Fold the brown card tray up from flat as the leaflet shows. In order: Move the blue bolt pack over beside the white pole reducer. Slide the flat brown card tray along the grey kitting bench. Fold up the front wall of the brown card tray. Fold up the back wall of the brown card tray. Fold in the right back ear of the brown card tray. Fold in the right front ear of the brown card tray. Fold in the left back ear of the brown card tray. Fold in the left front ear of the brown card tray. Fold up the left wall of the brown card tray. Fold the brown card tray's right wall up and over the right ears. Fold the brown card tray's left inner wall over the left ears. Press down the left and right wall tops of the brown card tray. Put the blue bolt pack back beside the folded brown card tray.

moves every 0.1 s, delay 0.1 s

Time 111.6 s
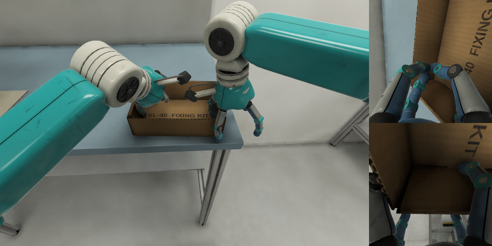C546 R529576323522597503565483574105t500441623i559500623m500559623r440500623e575520277 L483564342518564575579536451005t500509624i509500624m500491623r426500623e432542244 E500546

R501503498501504506500 L502500509499500500500
R498501496502504509500i477500501 L506498512499499498500r482500488
R495497496503504509500i481500500 L508496513498499496500r483500488
R495488498504504509500i485500500 L508488512497498494500r485500488
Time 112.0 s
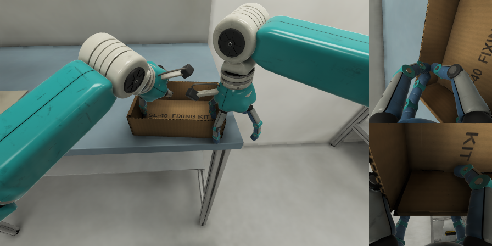C546 R528576321512599505569489572106t500440623i550500625m500559623r440500623e577522274 L485563346518565574581533451005t500509624i509500624m500491623r413500616e434541247 E500546

R496479499504502509500i493500500 L506477511496496493500r488500489e506492516
R497472500504498507500t500500501i499500500 L503467507495499496500r494500495
R497468501504494505500i509500500e511492506 L500462502494503499500
R497466503506493503500i517500499 L497463497494507503500
